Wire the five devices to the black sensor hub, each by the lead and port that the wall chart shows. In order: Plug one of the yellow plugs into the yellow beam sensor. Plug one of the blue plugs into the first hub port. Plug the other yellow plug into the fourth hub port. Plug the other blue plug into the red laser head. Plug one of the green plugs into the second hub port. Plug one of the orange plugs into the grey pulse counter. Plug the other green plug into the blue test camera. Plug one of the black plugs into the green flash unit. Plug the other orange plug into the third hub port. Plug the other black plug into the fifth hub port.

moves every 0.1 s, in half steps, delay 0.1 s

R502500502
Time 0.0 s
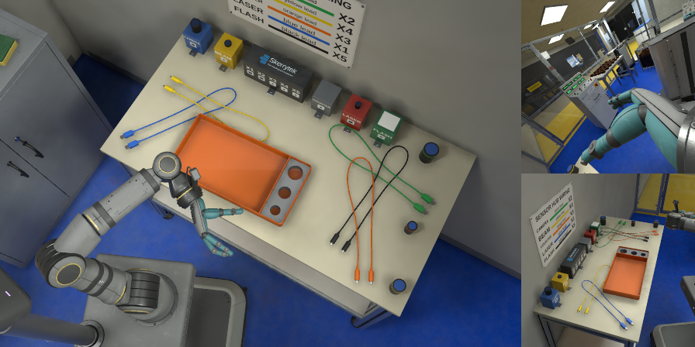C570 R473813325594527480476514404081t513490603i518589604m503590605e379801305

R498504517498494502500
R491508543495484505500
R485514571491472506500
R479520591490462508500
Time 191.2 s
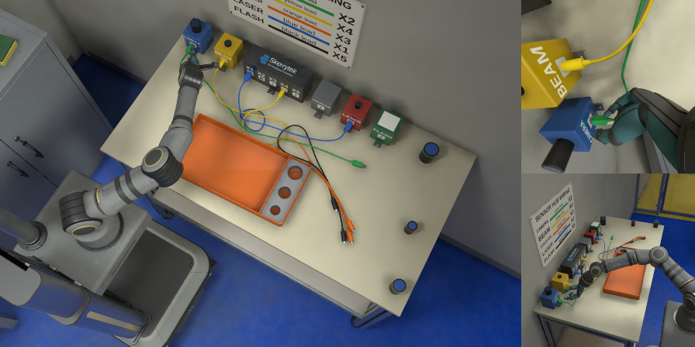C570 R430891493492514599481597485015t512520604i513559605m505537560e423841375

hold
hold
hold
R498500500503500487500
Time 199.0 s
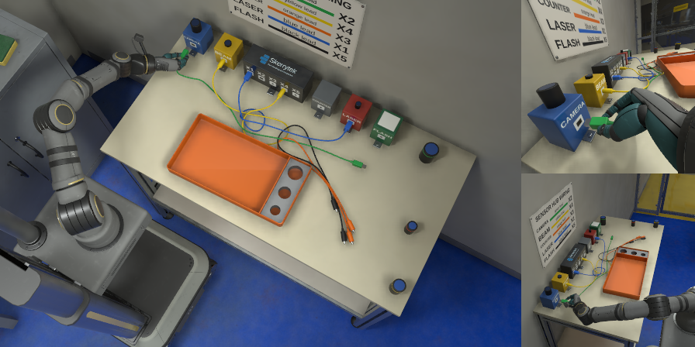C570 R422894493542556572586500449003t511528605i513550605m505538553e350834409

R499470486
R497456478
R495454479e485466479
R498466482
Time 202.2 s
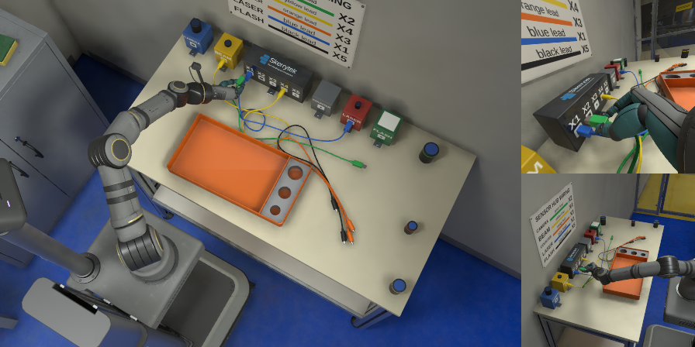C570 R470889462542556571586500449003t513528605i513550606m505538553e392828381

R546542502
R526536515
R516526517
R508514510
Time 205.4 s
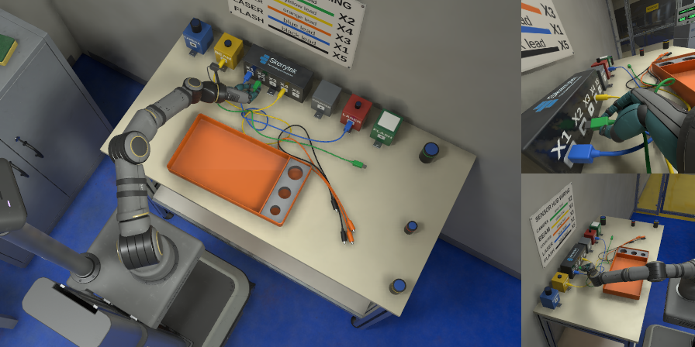C570 R482896464557549565574504433002t507530604i515550606m505538553e400841388

R507500513e519504502
R507498513e521504504
Re515502503
R504498507
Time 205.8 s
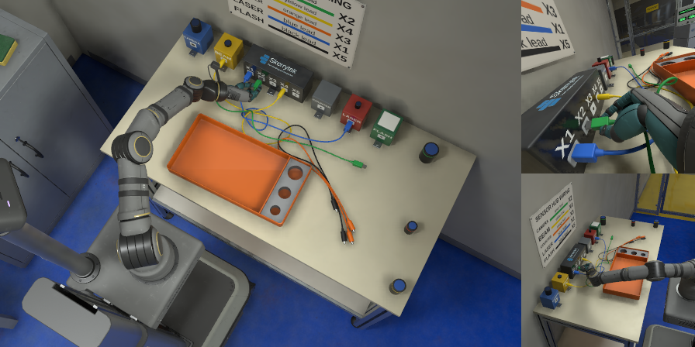C570 R482897465557550565574503432002t506530603i514550606m505538553e403842389

hold
hold
hold
hold
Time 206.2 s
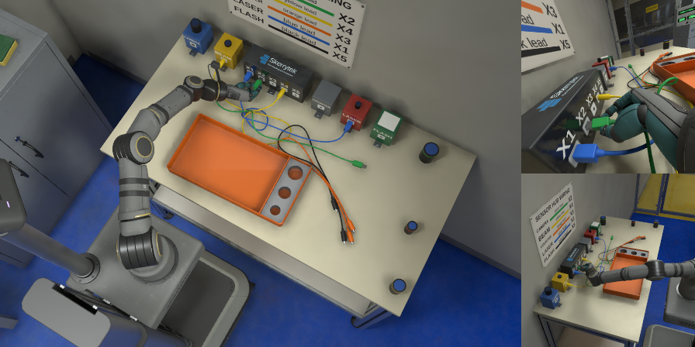C570 R482896466557550565574503432001t505530603i514550606m505538553e403842389

hold
hold
hold
R500500502
R497498497
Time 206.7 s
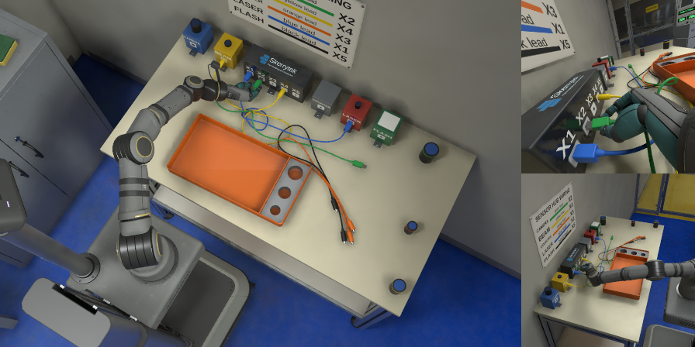C570 R482897466557550565574503432001t505530603i514550606m505538553e403842389

R494498493
R492496492
hold
hold
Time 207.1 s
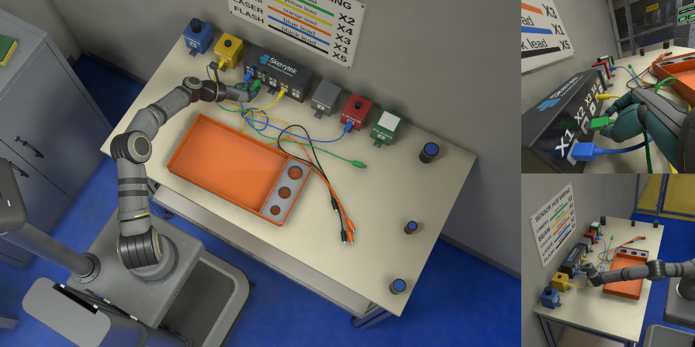C570 R481896465557549566574504433002t506530603i515550606m505538553e401840388

hold
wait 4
R502500498503500505500
R503500497509502512500
R505500497514502519500
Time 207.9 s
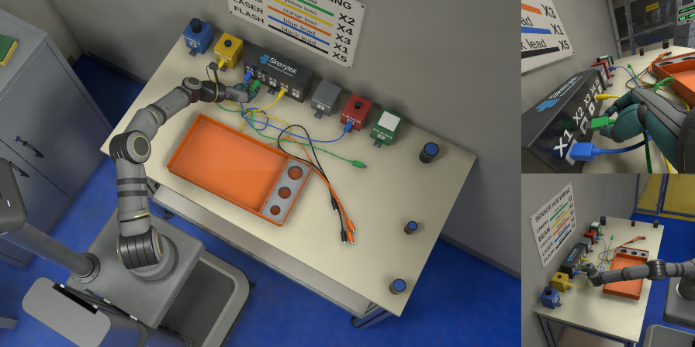C570 R481896464556550566574505433002t506530603i515550606m505538553e401840388

R507502496515502523500
R507502496513502522500
R504500499510502518500
R504500499509502514500e521482493
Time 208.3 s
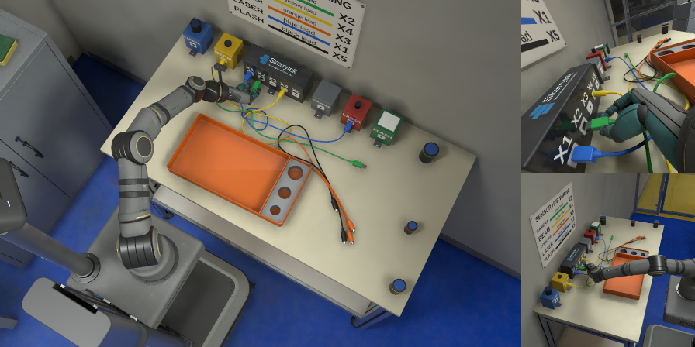C570 R481897464551551569571520433002t506530603i515550606m505538553e404836387

R504500499506502511500
R503500497506500507500
R502500498503500503500
hold
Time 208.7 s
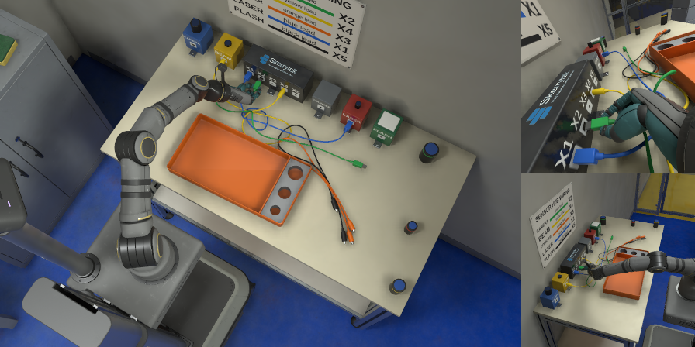C570 R482897464549551571569527433002t506530603i515550606m505538553e407833386

R502498500
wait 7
R502500500
R502502502
R505502503
R506502507
R508500508
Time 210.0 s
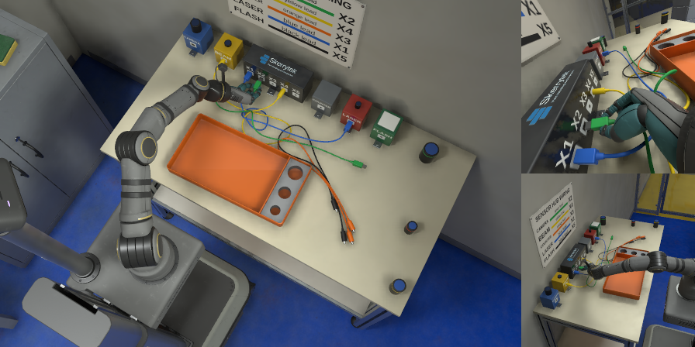C570 R482897464549551571569527433002t506530603i515550606m505538553e407833386

R506500511
hold
hold
hold
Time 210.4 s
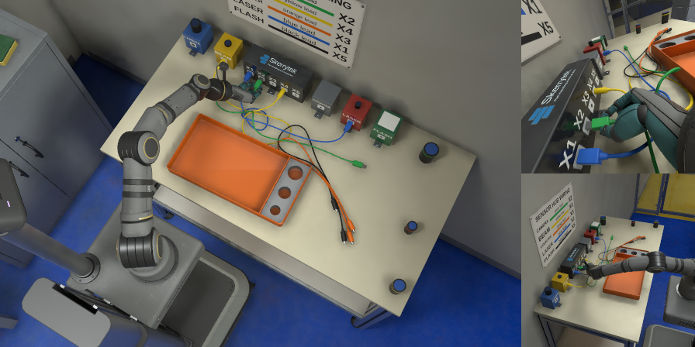C570 R483897466549551571569527433001t505530603i515550606m505538553e408835387

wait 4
R507498515t511532483i506467480
R509496523t511534482i506466479
Ri506465478
Rt514532483i507465478
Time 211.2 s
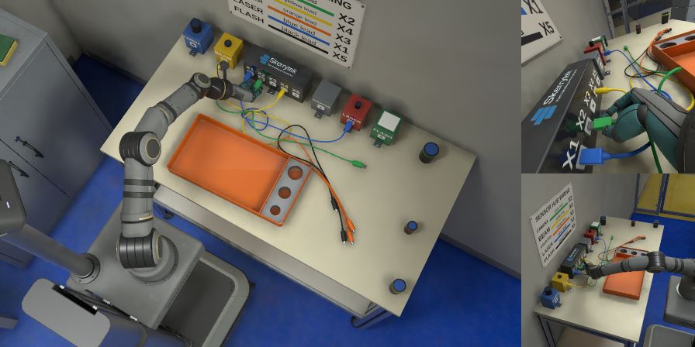C570 R483897467549551570569527432000t501533602i514550606m505538553e410836387

R505500515
hold
hold
Rt517530484
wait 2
R503500516
R504498518t518531484
R502496520t516531483
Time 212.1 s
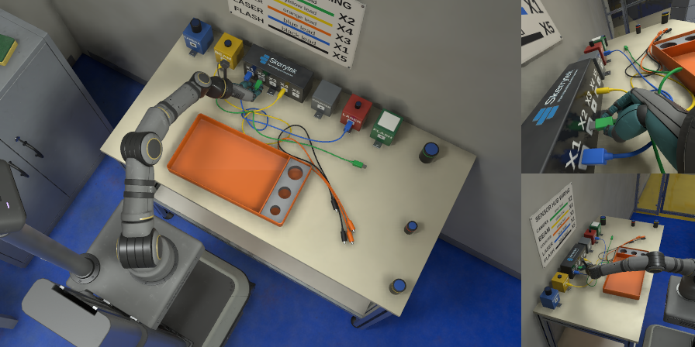C570 R483897467549552570569527432000t501533601i514550606m505538553e410836387

hold
R505498521
R505498521
R505498523
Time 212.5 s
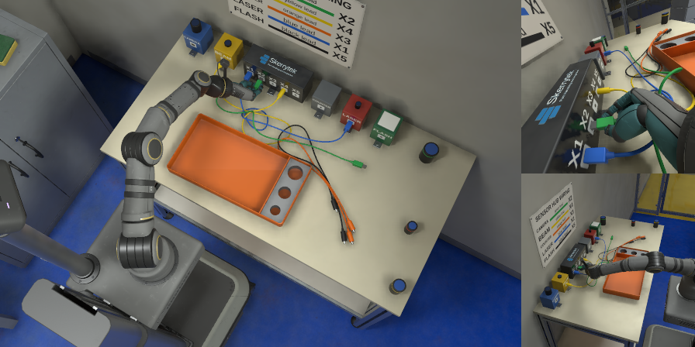C570 R483896467549552570568527432000t500535601i514551606m505538553e410837387

R505498523t517529485
hold
R504500520
hold
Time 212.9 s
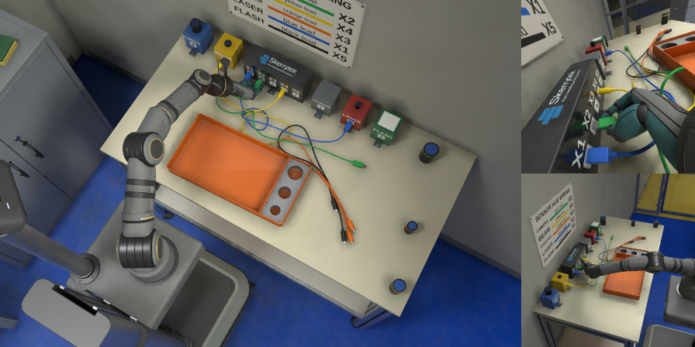C570 R484896468549552570568527432000t498537599i514551606m505538553e411837388

hold
hold
hold
hold
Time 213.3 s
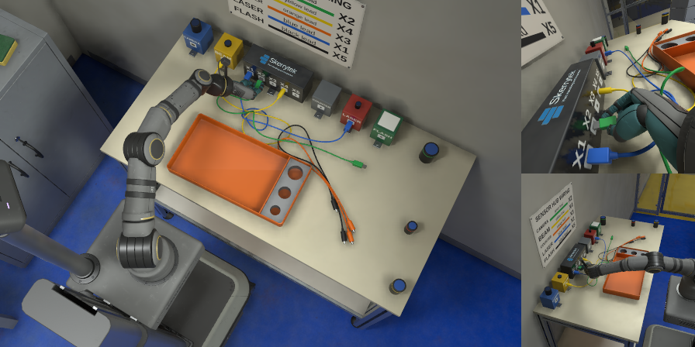C570 R484896468549552570568527432000t497537599i514551606m505538553e411837388

R502500520
R501498522
R502498526e517510502
R502498528
R504498528
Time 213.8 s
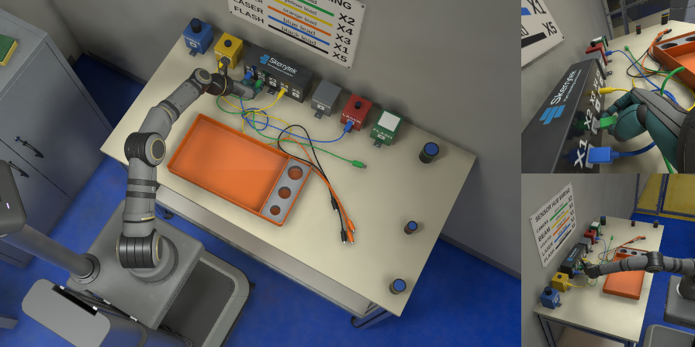C570 R484896469550552570568527432000t497538599i514552606m505538553e412838388

R501502524
R496500521t521521490i505470480
Ri505474483
Rt516515493i502493496
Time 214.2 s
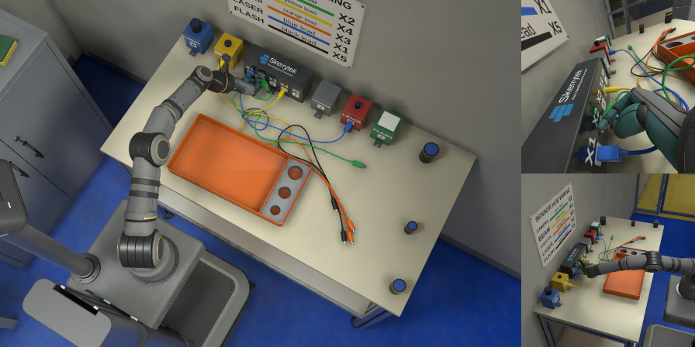C570 R484896472549551571569527433000t505550595i519518588m506540552e414840388

Rt510512494i499504505
Ri499503504
Ri500500501
Ri500499499
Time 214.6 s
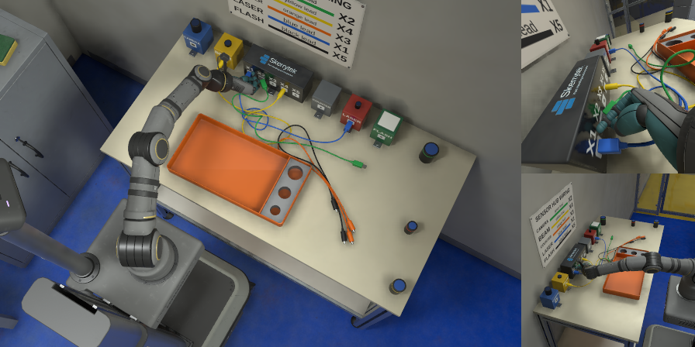C570 R483896472549551571569527433000t507551596i519521592m505540553e414840388

Rm500498500
Rt508507497i499504503m500499499
Rt507501501i498510507m500500499
Rt507494504i497515509m500501498
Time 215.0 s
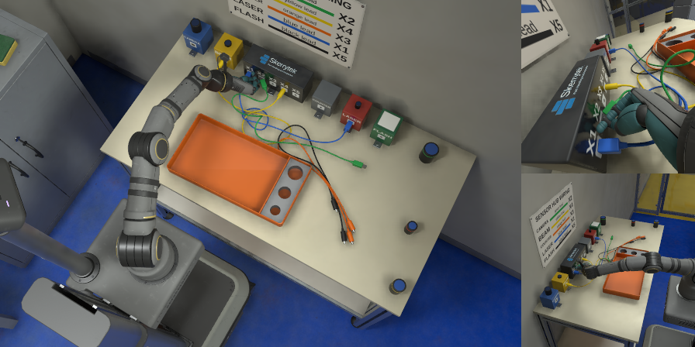C570 R483896472548551571569527433000t507550596i518522593m505541553e414840388

Rt507492505i497516509m500500499
Rt507498502i498509505m500498499
Rt506496503i498510506m500497500
Rt504492503i497515507m500497501
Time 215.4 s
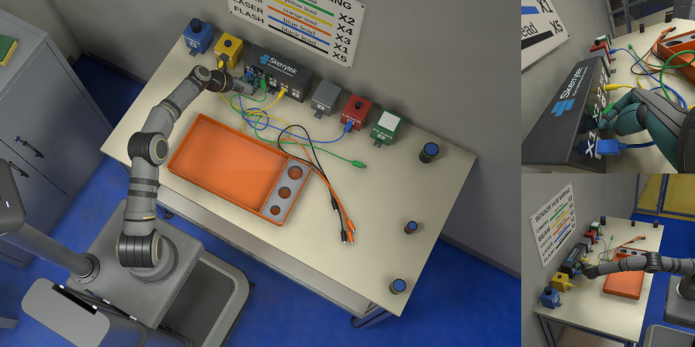C570 R483896472548551571569527433000t508544600i517529597m505539553e413839388

Rm500498502
Ri498514507m500499503
R509500502m500499503
R501500494t504495502
R493500485t503495502i499513507
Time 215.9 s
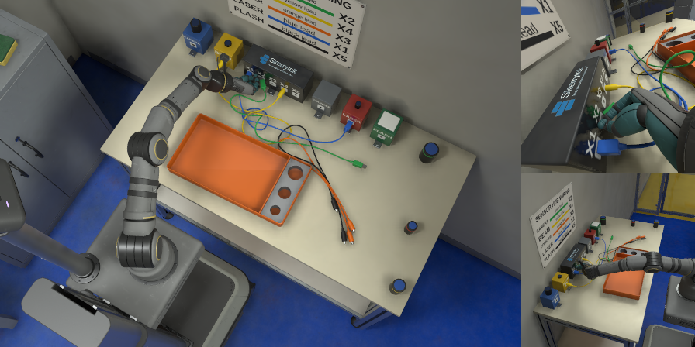C570 R483895472548551571570527433000t508541601i517530597m505537556e413839388

R487500476500502502500m500500501
R481494471t503494503i500511505
R483488467494496499500t503491503i500512504m500500501
R484482467485488495500t503485504i501517505m500500503
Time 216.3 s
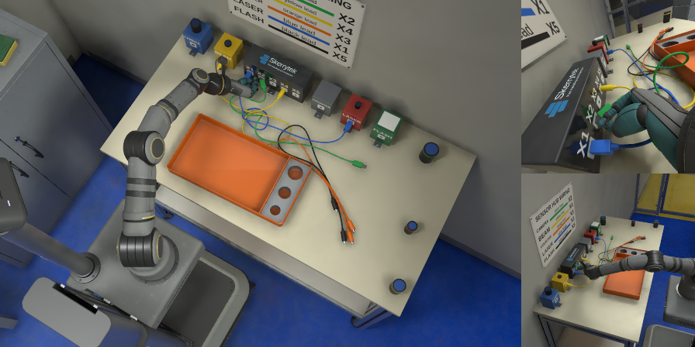C570 R481895469549551571569527433000t508541601i516535601m505537557e411835387

R484474465476480493500t503481503i501519504m500500505
R481470461471476490500t502484502i500516502
R481466459469474490500t501491500
R480468457469474490500t501496500i499504500m500500501
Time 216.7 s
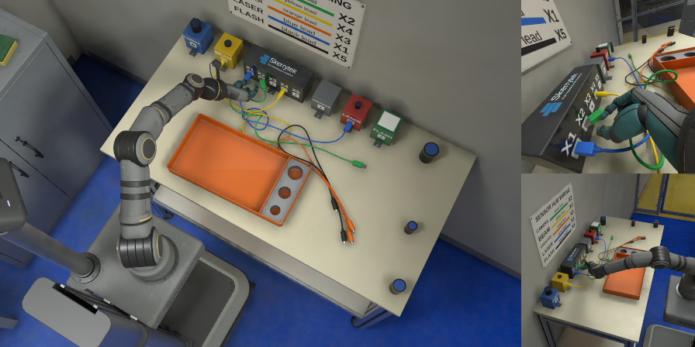C570 R478892463544557569576517438009t510524604i517555605m505537561e407827383

R484470463472476492500i498502500
R485476470476480493500t501499500
R491484479485488495500i498500500
R496492491491494498500t501500500i498500500
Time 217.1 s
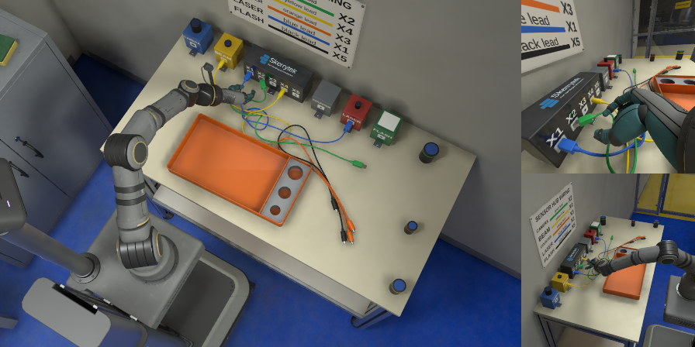C570 R475887456537566565585503448015t511520604i515559605m505537562e404818377

hold
Rt501500500
hold
hold
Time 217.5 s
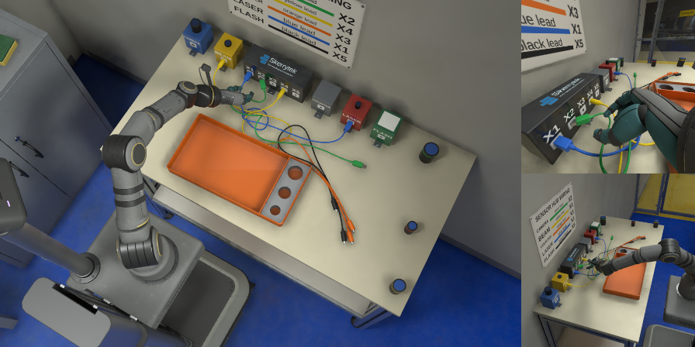C570 R474886455536568563587500450015t512520604i513559605m505537562e404817376

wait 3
R511502502502490502500
R519504504504480501500
R530508506509470502500
R534510507509464504500
R537512510510460506500e492512510
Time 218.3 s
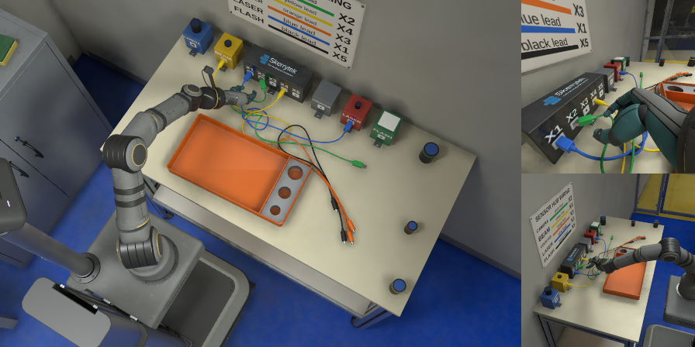C570 R476887456530567568591502458015t512520604i513559605m505537562e405816375

R539518508508460507500e466542530
R538518506508460508500e430592554
R535510509508462507500e435608557
R530500514508460507500e470596548
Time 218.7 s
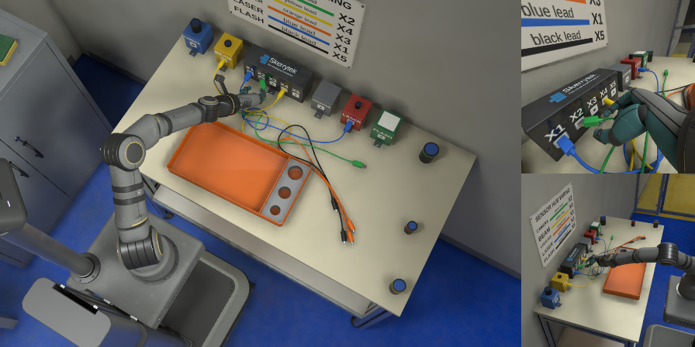C570 R482890458511564576598507480015t512520604i513559605m505537562e401822380

R528498516510460506500
R529504512507466505500
R524504509507474505500
R517504504505484503500
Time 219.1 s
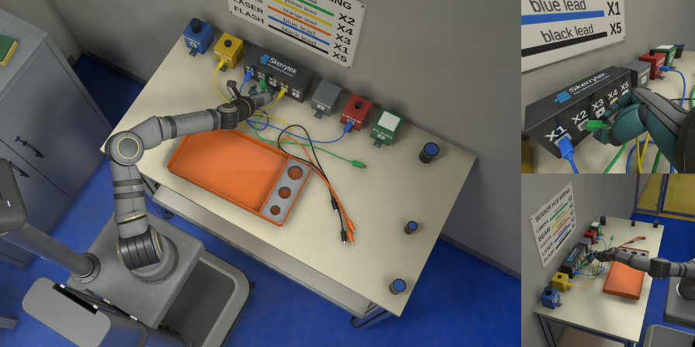C570 R487891460491561579599511503015t512520604i513559605m505537562e399836386

hold
R504500499500496500500
hold
hold
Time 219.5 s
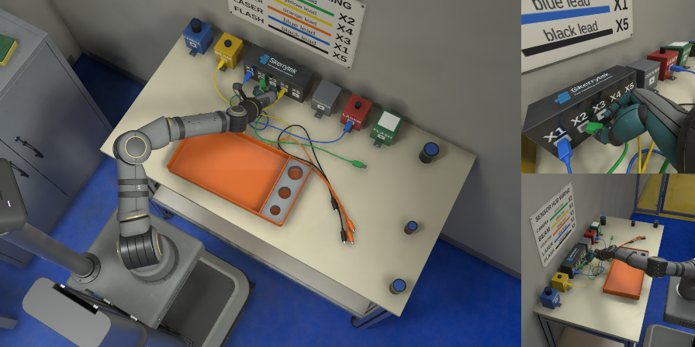C570 R488891461484560579599512510015t512520604i513559605m505537562e403837387

hold
hold
R498510511
R496522519
R496530521
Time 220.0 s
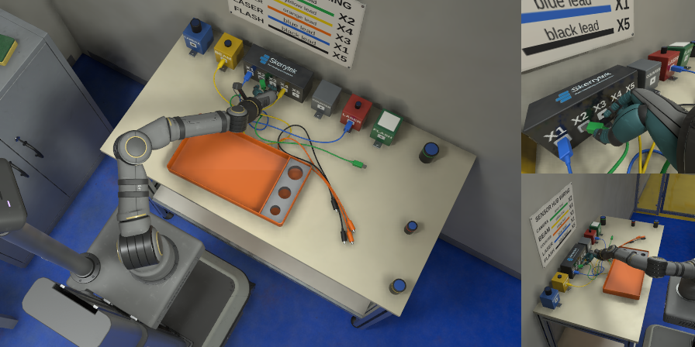C570 R488892462484560579599512511015t512520604i513559605m505537562e403837388

R499530515
R499520506
hold
hold
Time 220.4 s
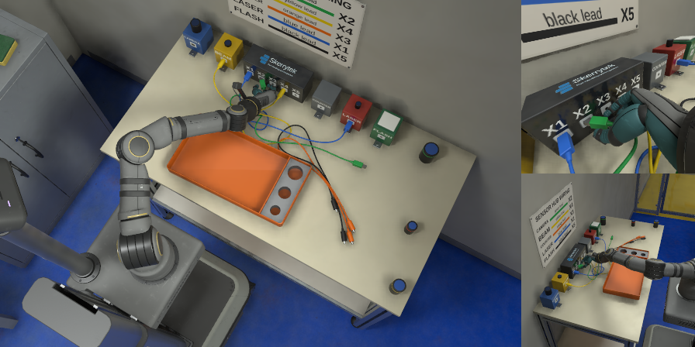C570 R488897464484560579599512511015t512520604i513559605m505537562e404841389

Rt500502500i499498500
Rt500505500i499495500
Ri500495500
Rt500504500i500495500
Rt500504500i500495500
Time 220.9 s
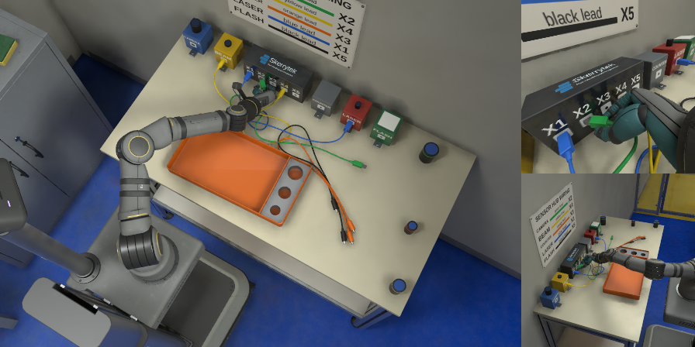C570 R487897464484560579599512511008t513525604i513554605m505537562e404841389

Rt500504500i500495500
Rt500504500i500498500
Rt501505499i501493498
Rt501511496i502487495m500500497
Rt502517493i503482492
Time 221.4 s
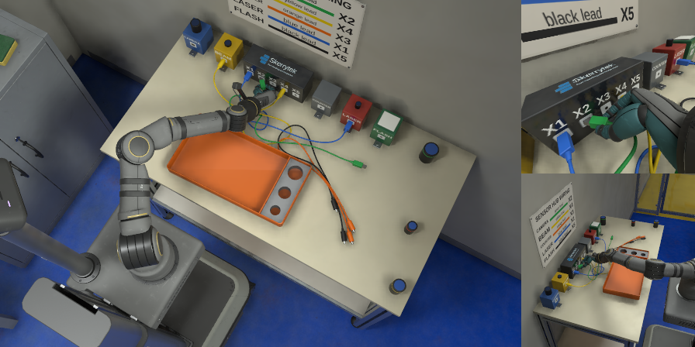C570 R488897464484560579599512511005t513527605i513552606m505537562e404841389

Ri503483493
Rt502518494i503483494m500500497
hold
Rm500500497
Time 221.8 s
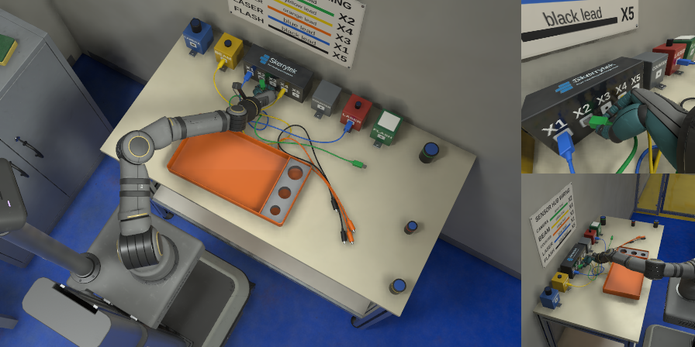C570 R488897464484560579599512511004t513527604i513550605m505537559e404841389

hold
Ri503483493m500500497
hold
hold
R502500491t502519493i503481492m500501498
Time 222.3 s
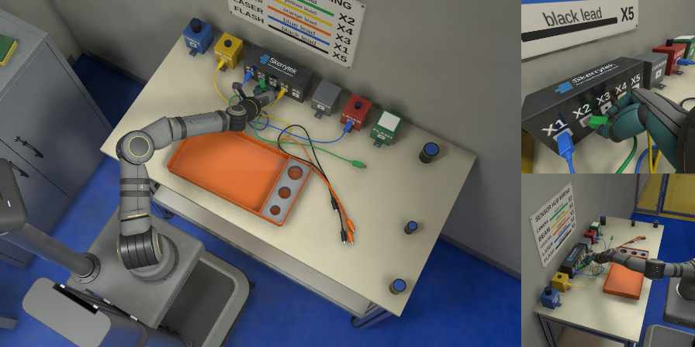C570 R488897464484560579599512510004t513527604i513550605m505537554e404841389

R502498483500502500500t502520492
R496498482502516498500
R487498488502532498500i495481491
R480502494501542496500i493483492
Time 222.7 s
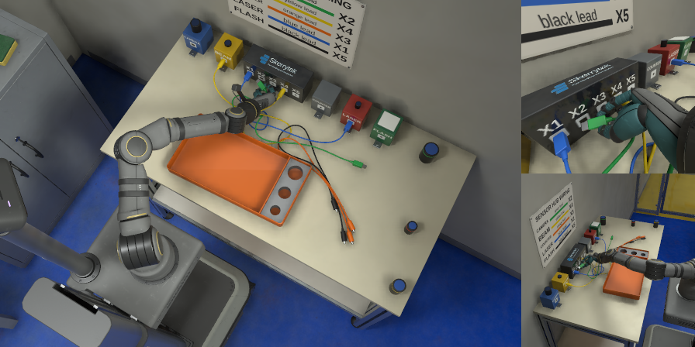C570 R487897462488560580599511506000t509530603i524547605m505538553e402840388

R479502498501548496500
R480502500501548494500
R478500503501548494500t507519493i498480491
R479498507501548494500
